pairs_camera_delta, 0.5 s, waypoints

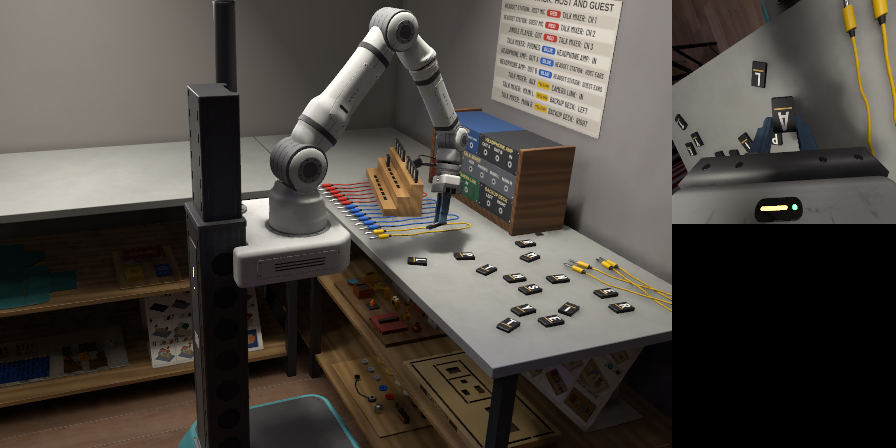R 288 -13 1935, -15 99 1, -14 -3 99, 31. Base. Camera 796, 3 -93 -38

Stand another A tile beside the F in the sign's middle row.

position x=+16 y=-130 z=+154 rotation rx=-1.5 ry=+5.3 rz=-32.9 grip=-9 | base forward=+0 left=+0 turn_left=+0.0
